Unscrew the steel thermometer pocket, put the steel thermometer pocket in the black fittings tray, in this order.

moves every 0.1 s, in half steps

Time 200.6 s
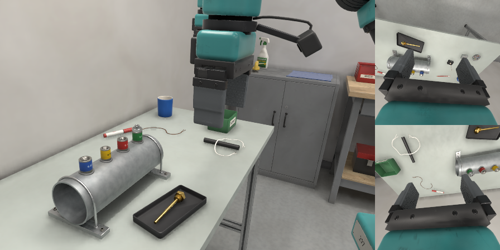C521 R520527475499600500456500410094 L519533351500600500456500410094

R500500500500500500496
R491504496500506500500
R474512488500518500490
R455524479500532500500
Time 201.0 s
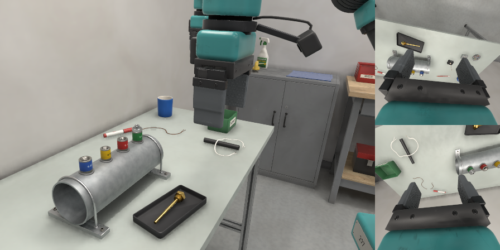C521 R516529474499600500448500415082 L519533351500600500456500410094

R436532471500544500490
R422540465500554500500
R413546461500562500489
R409552460500566500500
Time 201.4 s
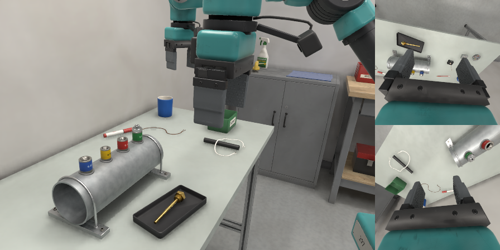C521 R498538466500600500417500444063 L519533351500600500456500410094

R411556460500566500488
R412560459500564500500
R415566461500566500489
R422574465501566502500
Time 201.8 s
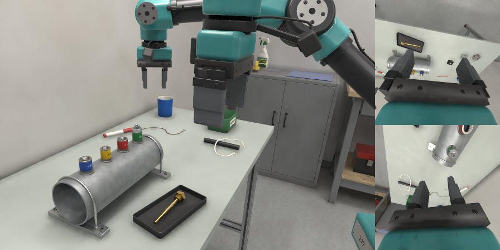C521 R479552457500600500400500491043 L519533351500600500456500410094

R432582469502566501500
R448582477500560500500
R465580485500552500500
R480564493501542502500
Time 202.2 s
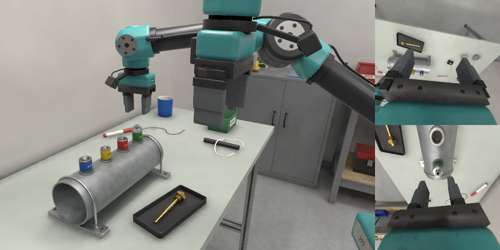C521 R469570452500600500406500534043 L519533351500600500456500410094

R491546496501528502500
R498526501500516500500
R500512500
R500502500500502500500
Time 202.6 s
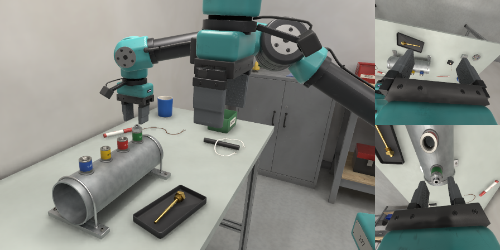C521 R468575452500600500410500544043 L519533351500600500457500410094

hold
hold
R502516499500500500496
R504530499500500500495
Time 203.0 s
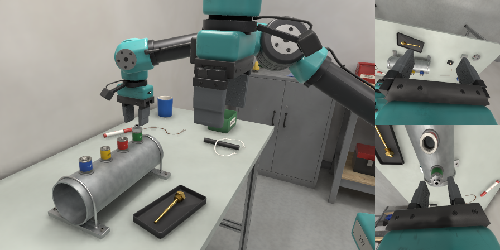C521 R469577452500600500410500544038 L519533351500600500456500410094

R502534499
R501530498
R502518499
R500504500
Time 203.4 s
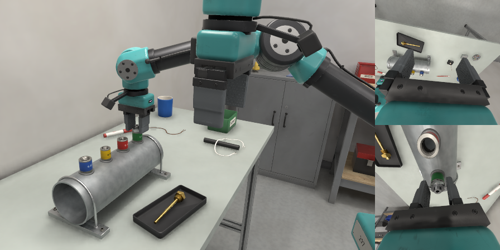C521 R469582452500600500410500544038 L519533351500600500456500410094

hold
R500500500500500500482
R500500500
hold
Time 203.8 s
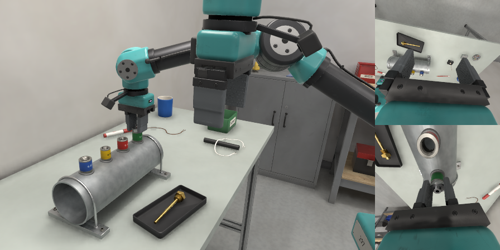C521 R469582452500600500410500544027 L519533351500600500456500410094

hold
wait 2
R500500500500476500490
R500500500500450500500
R500500500500422500500
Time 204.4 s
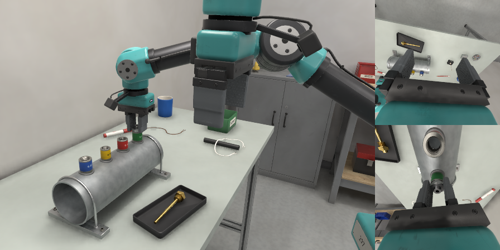C521 R469582452500600500404500528026 L519533351500600500457500410094

R500500500498404501500
R500500500498398501500
R500500500498396501500
R500500500498394501500
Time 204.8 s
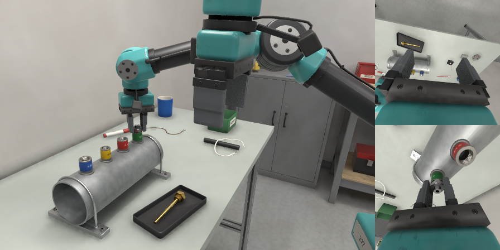C521 R469582452500600500411500454026 L519533351500600500456500410094

R500500500498396501500
R500500500498396501500
R500500500498394501500
R500500500498396501500
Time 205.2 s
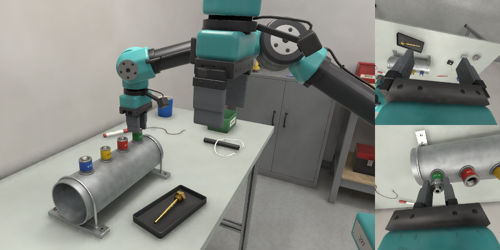C521 R469582452500600501471501404026 L519533351500600500456500410094

R500500500498396499500
R500500500498396499500
R500500500498394501500
R500500500498394501500
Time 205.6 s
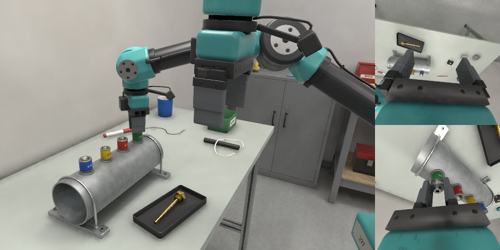C521 R469582452500600501548501412026 L519533351500600500456500410094

R500500500498396499500
R500500500498396499500
R500500500498396499500
R500500500498396499500
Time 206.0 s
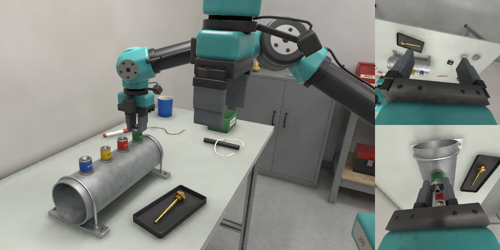C521 R469582451500600501593500464026 L519533351500600500456500410094

R500500500498396501500
R500500500500394500500
R500500500500394500500
R500500500498396499500
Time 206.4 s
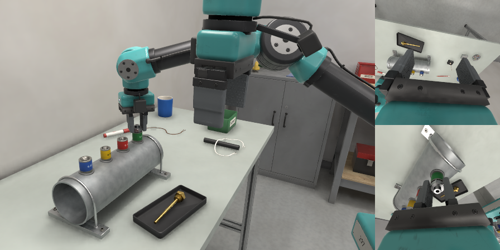C521 R469582451500600500586500550026 L519533351500600500456500410094

R500500500498398499500
R500500500500398500500
R500500500500420500500
R500500500500446500511
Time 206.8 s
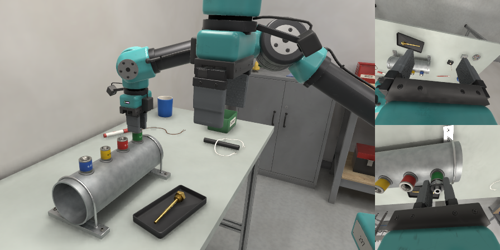C521 R469582452500600500532500595026 L519533351500600500456500410094

R500500500500474500500
hold
hold
R500500500500504500500
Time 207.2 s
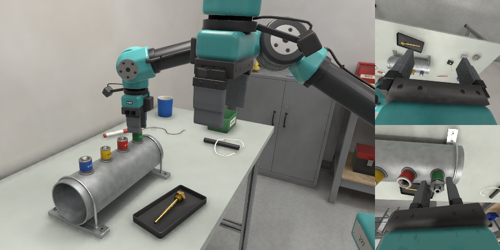C521 R469582452500600500521500598037 L519533351500600500456500410094

R500500500500540500500
R500500500500582500500
R500500500500600500500
R500500500500604500500
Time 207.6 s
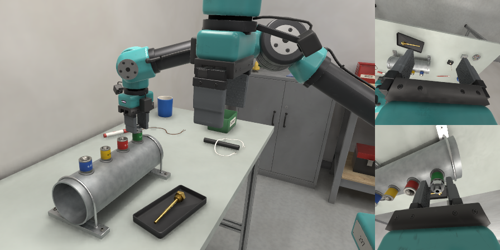C521 R469582451500600500566500575037 L519533351500600500456500410094

R500500500500604500500
R500500500500604500500
R500500500502604499500
R500500500502606499500
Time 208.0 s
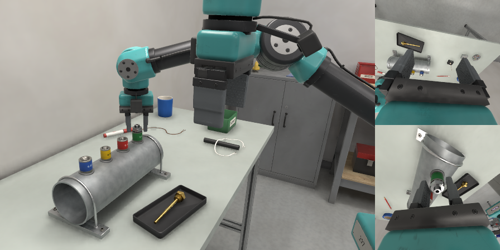C521 R469582452500600500600500506037 L519533351500600500456500410094

R500500500500604500500
R500500500500604500500
R500500500500604500500
R500500500500604500500
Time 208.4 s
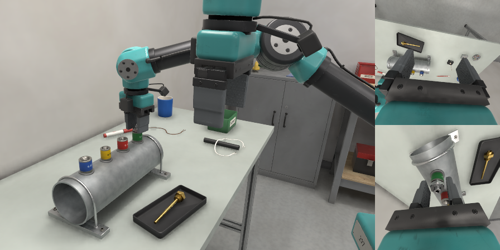C521 R469582452500600500580500440037 L519533351500600500456500410094

R500500500500604500500
R500500500500604500500
R500500500500602500500
R500500500499604498500
